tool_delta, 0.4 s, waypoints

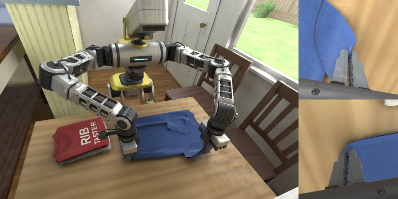R -36 584 334, 3 100 -8, -33 8 94, 4. L 287 552 364, 2 100 -5, 32 -6 -94, 4. Base. Camera 1395, 6 64 77, 100 -9 0

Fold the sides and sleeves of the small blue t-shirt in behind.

R500508490510500500502 L500475468493500500502 B500500500
